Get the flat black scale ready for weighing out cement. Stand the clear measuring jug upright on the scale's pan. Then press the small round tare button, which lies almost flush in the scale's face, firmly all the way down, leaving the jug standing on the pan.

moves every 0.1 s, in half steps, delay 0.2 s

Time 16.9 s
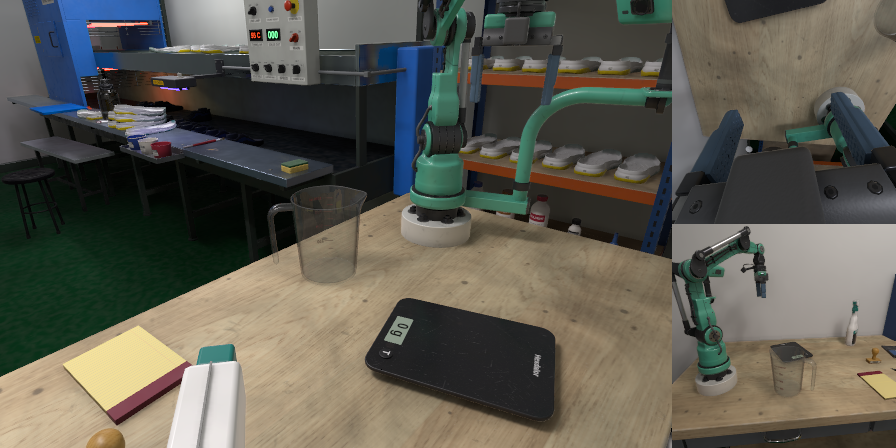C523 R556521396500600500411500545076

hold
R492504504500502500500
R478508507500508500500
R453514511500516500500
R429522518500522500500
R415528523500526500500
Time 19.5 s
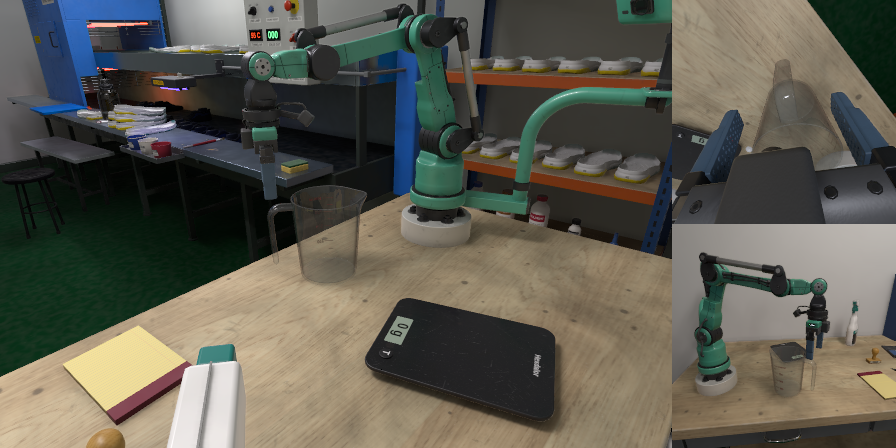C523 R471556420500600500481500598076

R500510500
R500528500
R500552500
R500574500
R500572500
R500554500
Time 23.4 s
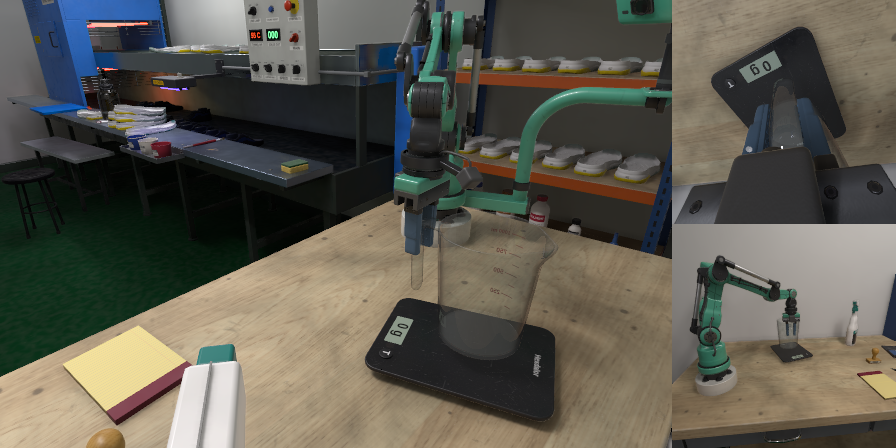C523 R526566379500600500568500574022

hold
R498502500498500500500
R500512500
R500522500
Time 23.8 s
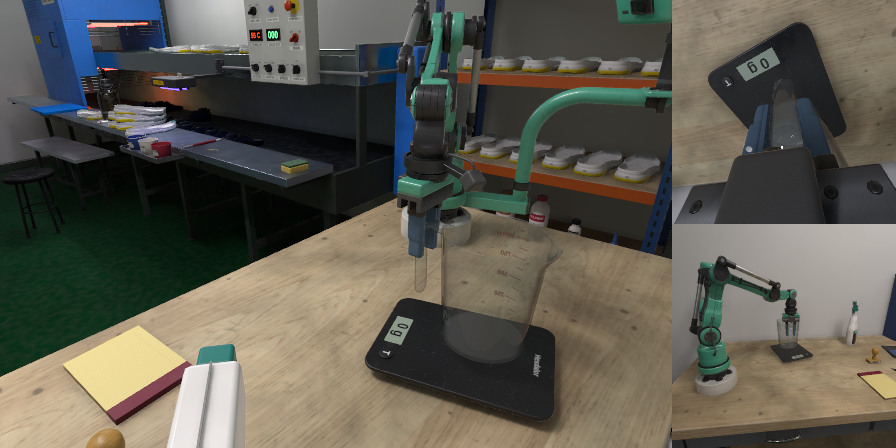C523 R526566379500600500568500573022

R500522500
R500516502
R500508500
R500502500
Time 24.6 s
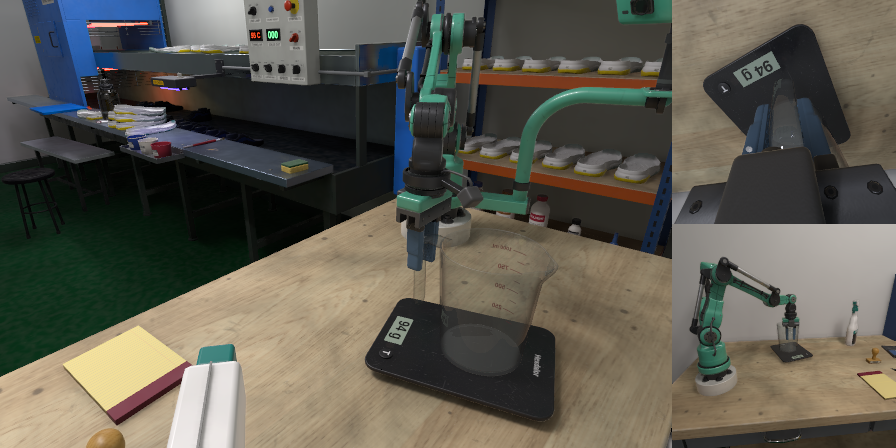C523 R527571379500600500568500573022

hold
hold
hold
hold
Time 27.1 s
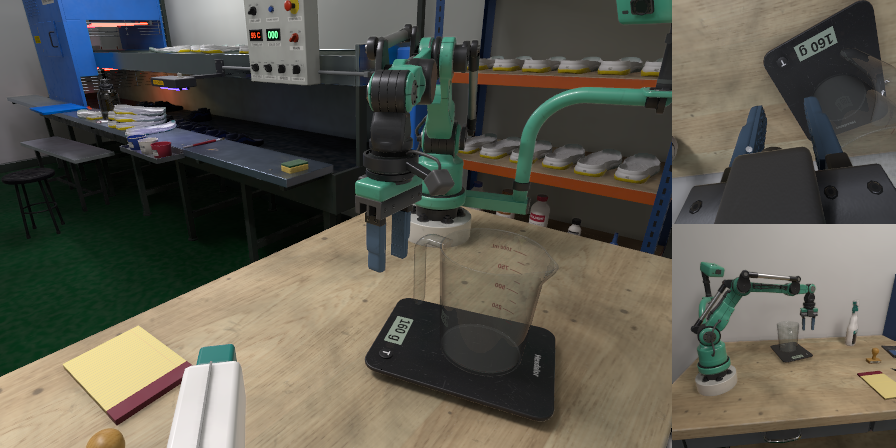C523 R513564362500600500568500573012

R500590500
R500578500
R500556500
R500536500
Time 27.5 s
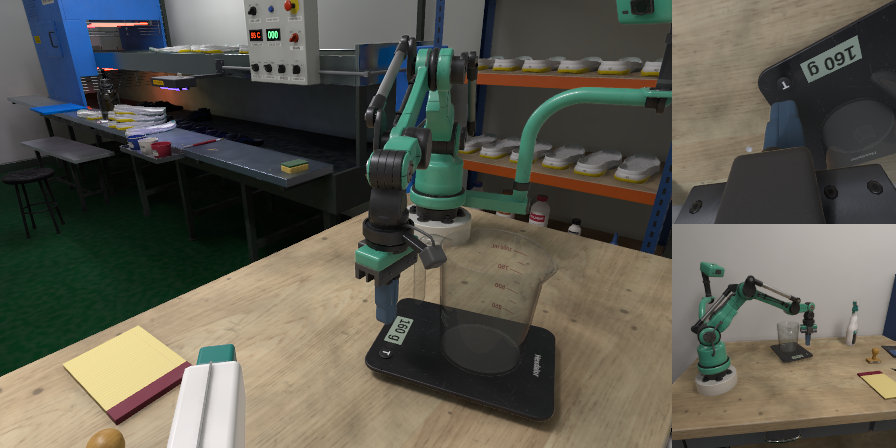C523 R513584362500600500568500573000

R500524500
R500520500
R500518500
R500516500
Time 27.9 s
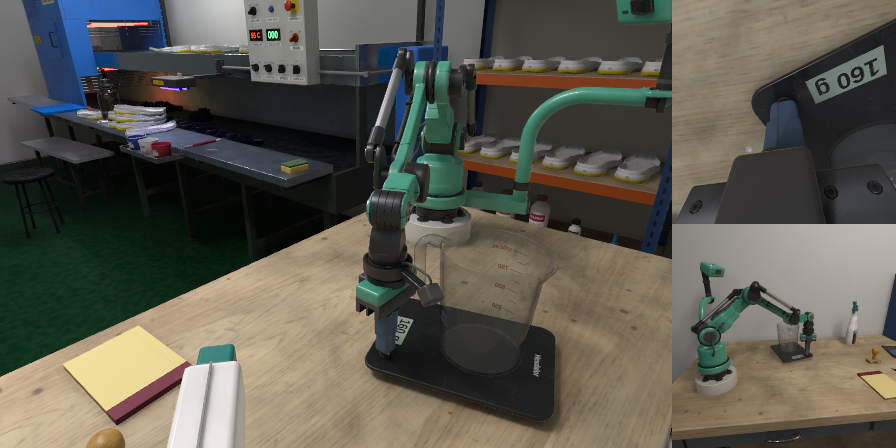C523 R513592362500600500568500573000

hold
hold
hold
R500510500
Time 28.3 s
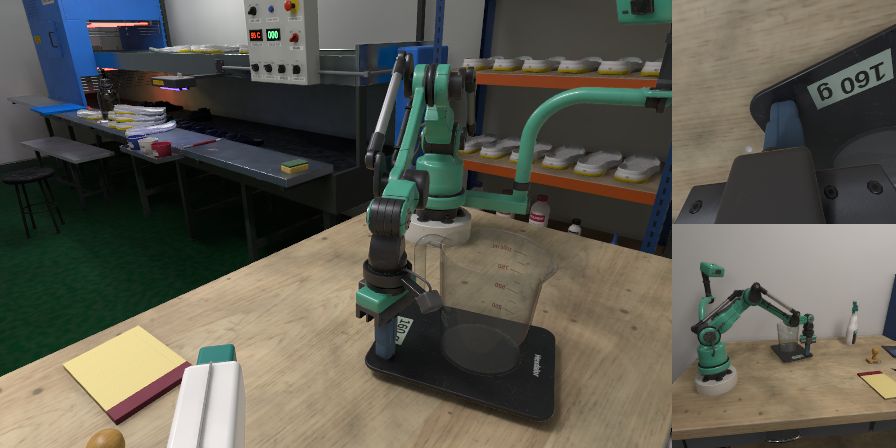C523 R513593362500600500568500573000

R500496500
R500484500
R500484500
hold
hold
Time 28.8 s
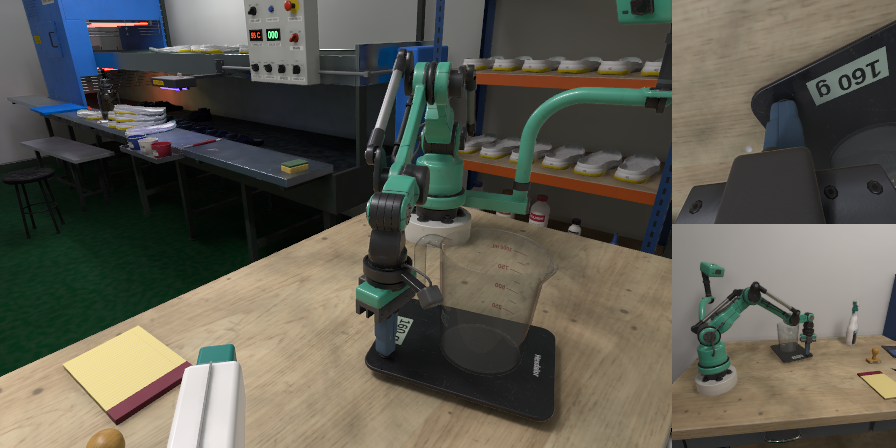C523 R513591362500600500568500573000

hold
R490486499500500500540
R478468499500500500540
R466442498500500500540
R458422498500500500540
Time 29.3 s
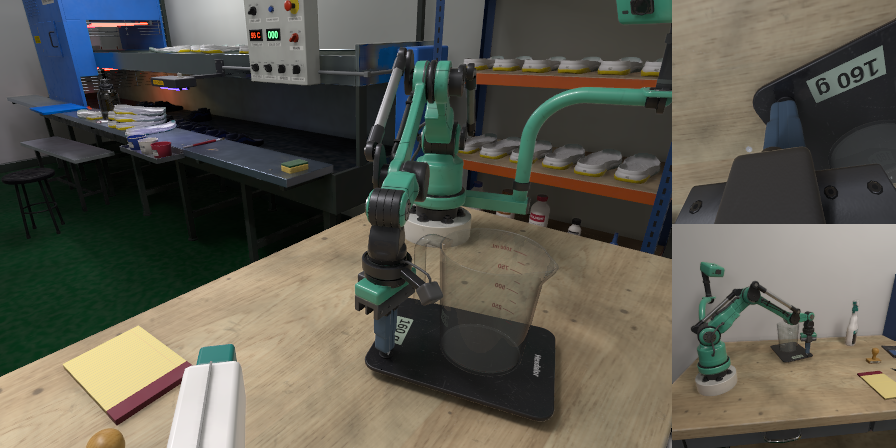C523 R511589362500600500568500573000

R458410498500500500540
R466410498500500500532
R478428501
R486450501
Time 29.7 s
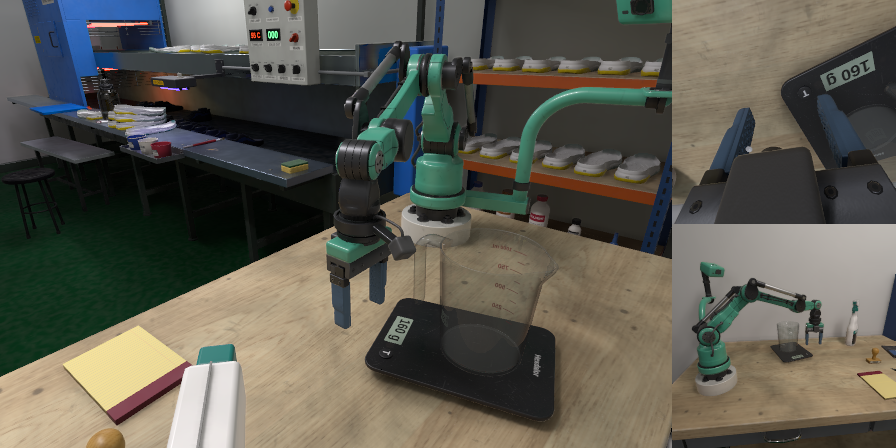C523 R503572361500600500568500573075

R494476500
hold
hold
hold
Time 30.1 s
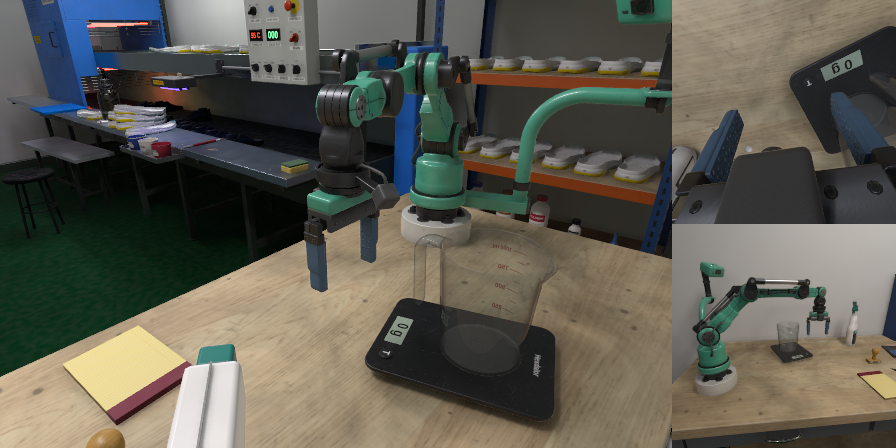C523 R501563362500600500568500573076

hold
hold
hold
hold
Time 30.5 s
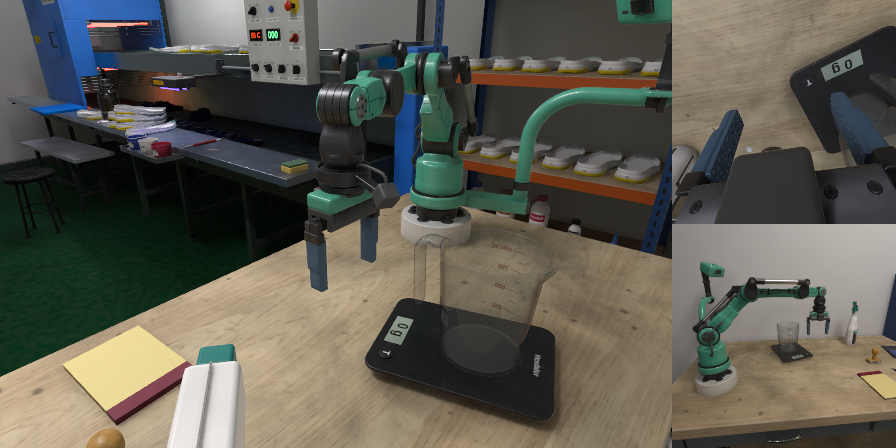C523 R501563361500600500568500573076

hold
hold
hold
hold
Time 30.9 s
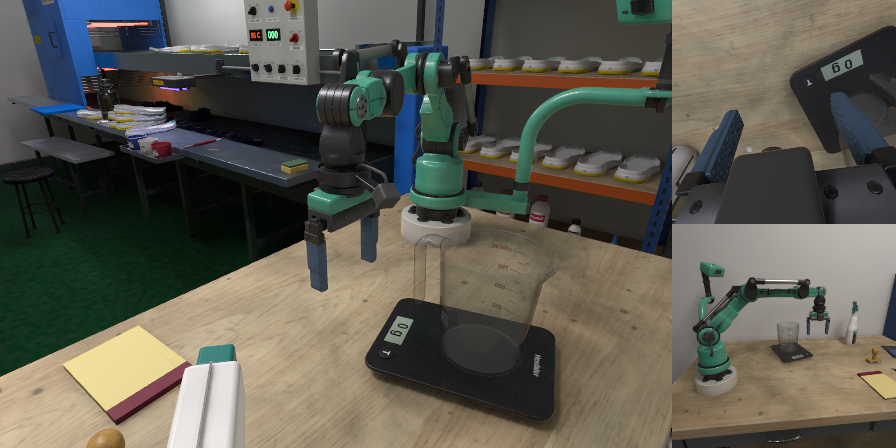C523 R501563361500600500568500573076

done
